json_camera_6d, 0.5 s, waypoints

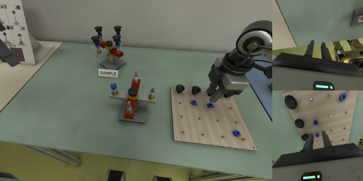R 268 15 442, 0 63 78, -9 77 -63, 29. L -313 -79 306, 0 63 78, 88 38 -30, 25. Base. Camera 1241, 0 -63 -78
{"right": {"position": [0.268, 0.015, 0.442], "rotation": [0.996, 0.072, -0.061, -0.094, 0.774, -0.626], "gripper": 0.029}, "left": {"position": [-0.313, -0.079, 0.306], "rotation": [0.484, -0.682, 0.549, 0.875, 0.377, -0.303], "gripper": 0.025}, "base": [0.000, 0.000, 0.000]}

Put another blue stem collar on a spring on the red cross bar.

{"right": {"position": [0.294, 0.027, 0.457], "rotation": [0.993, 0.091, -0.073, -0.116, 0.774, -0.622], "gripper": 0.030}, "left": {"position": [-0.313, -0.079, 0.306], "rotation": [0.484, -0.681, 0.549, 0.875, 0.378, -0.303], "gripper": 0.025}, "base": [0.000, 0.000, 0.000]}
